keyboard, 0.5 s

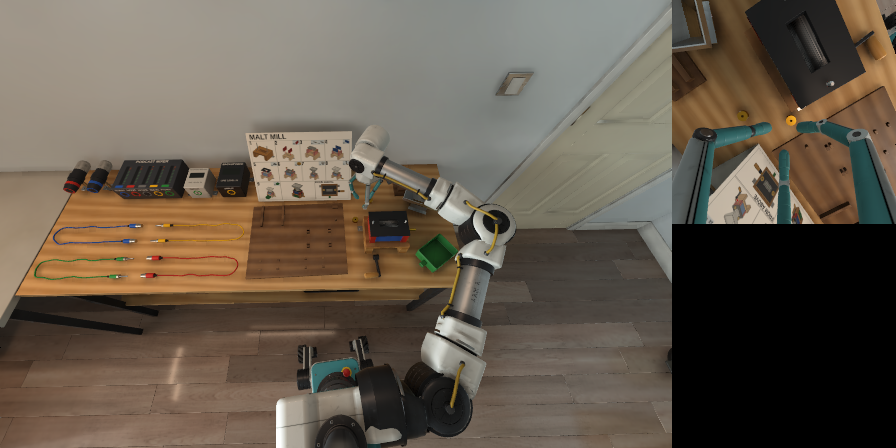R 105 822 542, 0 100 -1, -86 0 -51, 40, tips 0 -26 199, 23 13 200, -23 13 199. Base. Camera 979, 0 88 47, 100 0 0

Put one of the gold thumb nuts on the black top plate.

> a7 f81 s6 q5
